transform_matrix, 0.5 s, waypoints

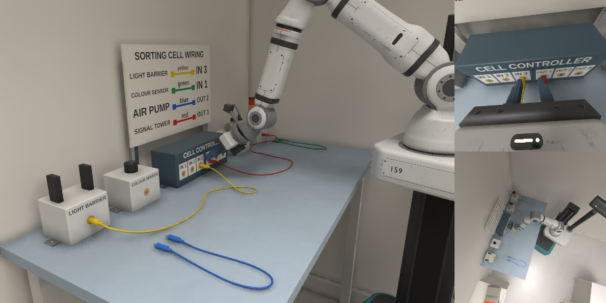R 350 -549 75, 23 -74 -63, -96 -29 0, 32. Base. Camera 1032 271 406, -65 -71 -29, -74 67 -1
matrix: 0.183 -0.956 0.229 0.350 -0.603 -0.293 -0.742 -0.549 0.777 -0.002 -0.630 0.075; gripper: 0.032
base: 0.000 0.000 0.000

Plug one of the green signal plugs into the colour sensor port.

matrix: 0.182 -0.956 0.231 0.163 -0.595 -0.295 -0.748 -0.592 0.783 -0.001 -0.622 0.077; gripper: 0.034
base: 0.000 0.000 0.001
